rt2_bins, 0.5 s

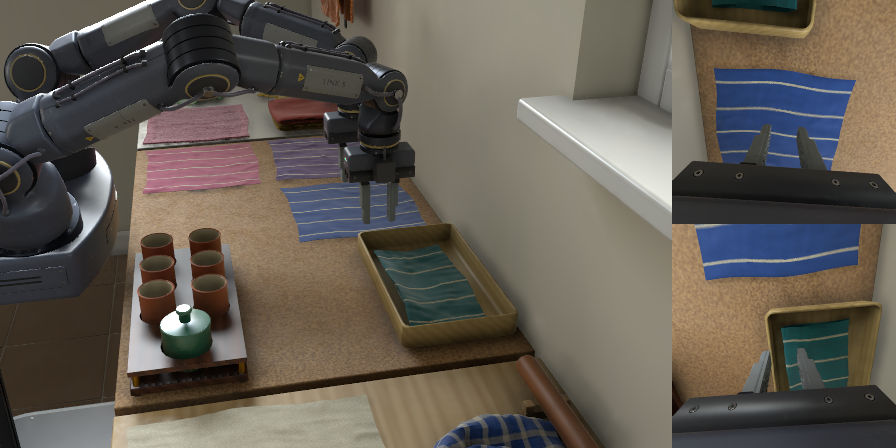R 631 -182 98, 0 0 -100, 100 0 0, 33. L 631 -2 98, 0 0 -100, -100 0 0, 33. Base. Camera 337 -1321 676, 17 88 -45, 98 -20 -1

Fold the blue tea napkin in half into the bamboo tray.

0 128 165 125 128 128 128 156 128 167 126 128 128 128 153 128 128 128
